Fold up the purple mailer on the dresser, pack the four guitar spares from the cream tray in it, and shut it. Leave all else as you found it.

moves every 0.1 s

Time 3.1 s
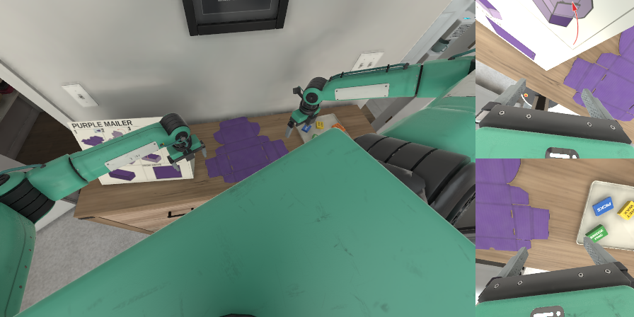C561 R567662373500600500584500554110e632558327 L451664331500600499584501555110e384593269

R501498497 L500499498
B499497495
B496488483
L501499499 B491476467
Re499498501 B487465453
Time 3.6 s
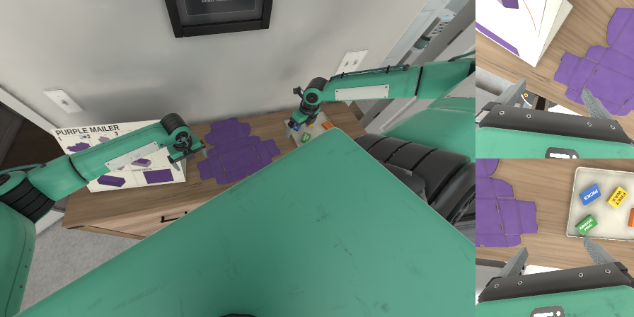C561 R569661373501600500584499554110e632559329 L453664331501600499584500555110e384593267

R509500499 B483456441
Re500500500 B481451434
B480450431
B481452433
B483456438
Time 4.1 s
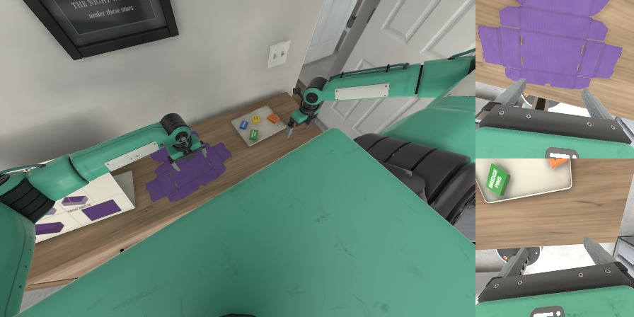C561 R567662372500600499584500554110e626558328 L451663330500600499584501555110e379592265

B486465449
B490475463
B495486480
hold
hold
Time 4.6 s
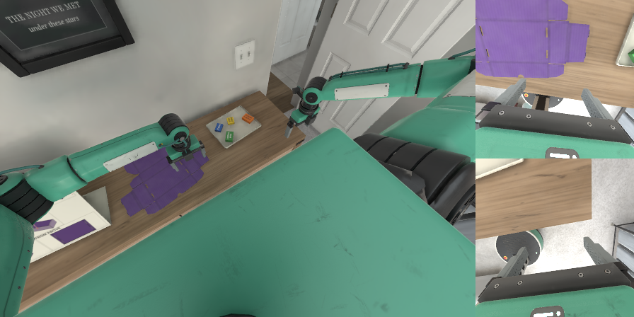C561 R566662372500600500584500555110e631558327 L450663330500600499584501555110e382593268

hold
hold
hold
hold
hold
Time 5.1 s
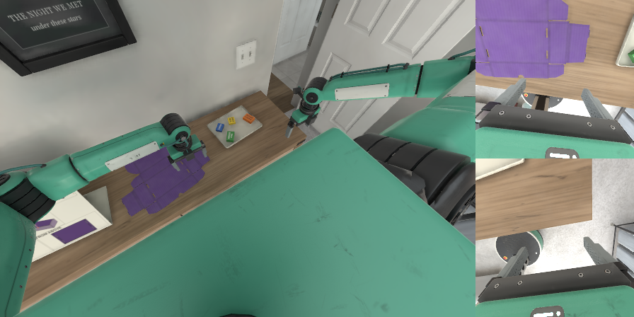C561 R567662373500600499584500554110e631558327 L451663331500600499584501555110e383593269

hold
hold
hold
hold
L504499498500499498500
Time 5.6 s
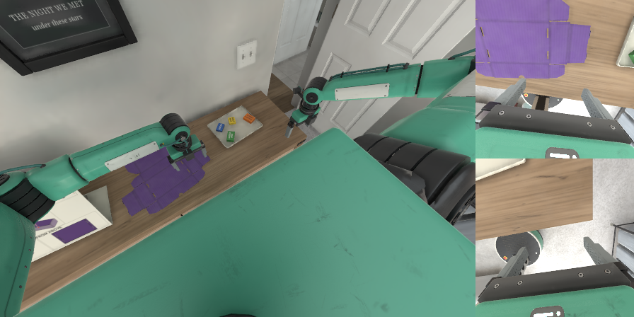C561 R567662373500600500584500555110e632558327 L452663331500600499584500555110e384593269

L509500496500497496500e500500500
L514501493499495493500e500499500
Re501502499 L519500491498494489500e499500499
L525499488497491486500e497501497
L530497486496488484500e497500497
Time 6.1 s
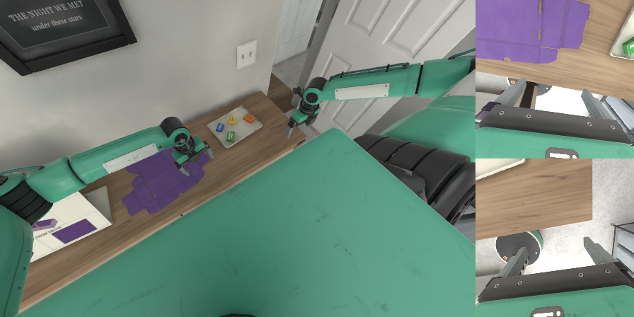C561 R567662373500600500584500555110e632558327 L462664327519598497575488565110e383593268

Re501502499 L535495485495485481500e496500496
L539491484493483478500e495501495
L541486483490480476500e495501495
L542481484488477475500e495501494
L542475486485474473500e494501494
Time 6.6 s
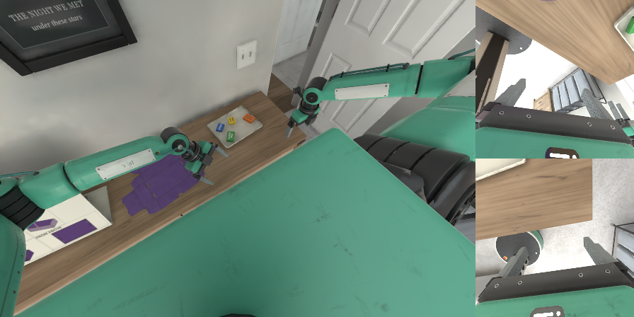C561 R567662373500600500584500555110e632558327 L484657320559581497537476590110e380593266

L540470489481471471500e493501493
L535466494478469471500e493502492
L529465499474467471500e493502492
Re501504498 L522464504471465471500e493503491
L513466510468464471500e493503490
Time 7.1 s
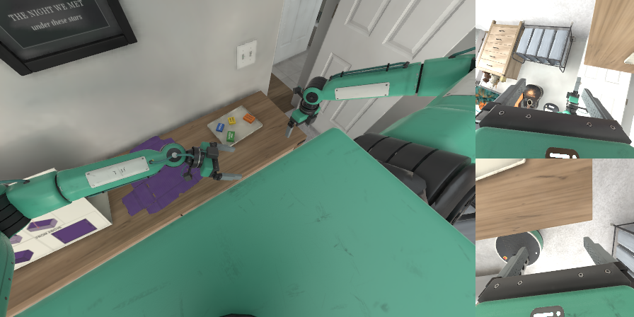C561 R567662373500600500584500555110e632557327 L500639320589542517473519594110e376592262

Re502505498 L503472515466463472500e493504490
L493480519464462473500e493504489
Re500500500 L483488521463462473500e493504489
L474499520462461475500e493504489
L467509516462460477500e493503489
